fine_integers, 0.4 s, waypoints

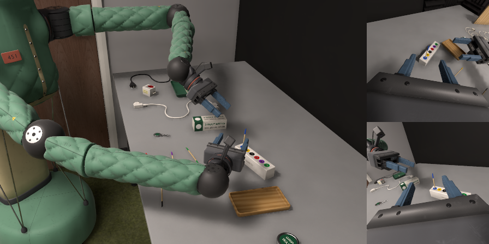R 1037 104 138, -19 98 0, 98 19 0, 70. L 934 220 164, 86 -1 -50, -1 -100 0, 60. Camera 1380 -690 702, -48 72 -51, 83 56 0
103662,10440,13830,-10673,-12985,-10605,6955,93439,22045,16357,27192,-48,15630,5963

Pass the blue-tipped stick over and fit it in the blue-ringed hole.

done
